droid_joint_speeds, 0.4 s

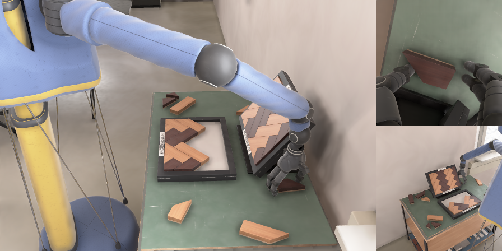R joints 84 54 -123 70 -52 14 -75, 781 -622 39, -1 9 -100, -100 -9 0, 100, tips 0 -62 177, 15 61 178, -15 61 178. Torso joints 844. Base. Camera 20 -1576 1094, 28 78 -55, 94 -34 0

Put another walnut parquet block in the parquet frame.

[0.01, 0.13, 0.00, 0.15, 0.01, -0.07, -0.02, 0.34, 0.000, 0.000, 0.000, 0.000, 0.000, 0.000, 0.000, 0.000, 0.000, 0.000, 0.000, 0.000, 0.000]
